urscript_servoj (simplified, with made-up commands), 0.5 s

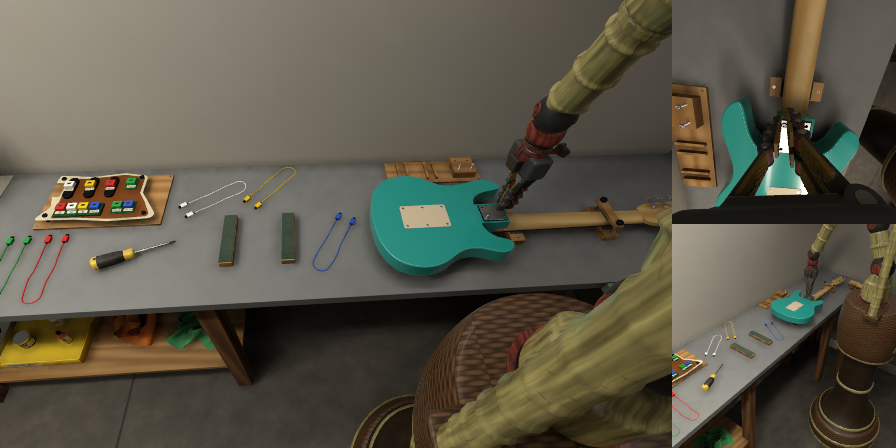R joints 17 25 40 89 0 26 -117, 543 -158 101, 0 0 -100, -99 -17 0, 7. Torso joints 392. Base. Camera -89 362 832, 62 -7 -78, -7 -100 3
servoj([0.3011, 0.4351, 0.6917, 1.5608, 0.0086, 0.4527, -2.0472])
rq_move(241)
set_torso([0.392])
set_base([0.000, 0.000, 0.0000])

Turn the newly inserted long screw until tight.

servoj([0.2988, 0.4250, 0.6968, 1.5763, 0.0099, 0.4418, -0.8758])
rq_move(255)
